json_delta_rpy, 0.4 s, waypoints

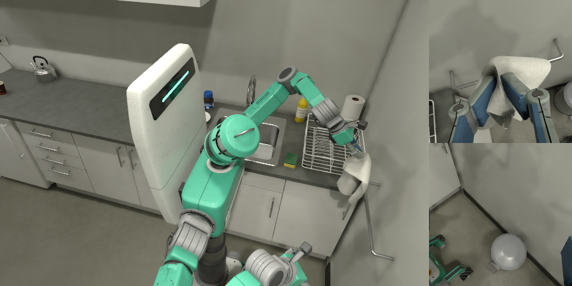R 394 -279 1184, 57 49 -66, 60 -80 -7, 116. L 528 168 1296, 73 -8 -68, -10 -100 0, 5. Base. Camera 256 -739 1997, -23 73 -64, 95 30 0

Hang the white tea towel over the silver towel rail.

{"right": {"position": {"x": -0.2, "y": -0.8, "z": -0.1}, "rotation": {"roll": 0.1, "pitch": 0.0, "yaw": 0.0}}, "left": {"position": {"x": -0.4, "y": -0.9, "z": 0.2}, "rotation": {"roll": 0.2, "pitch": 0.3, "yaw": -0.1}, "grip": 0.00}, "base": {"forward": 0.6, "left": -0.7, "turn_left": 0.0}}
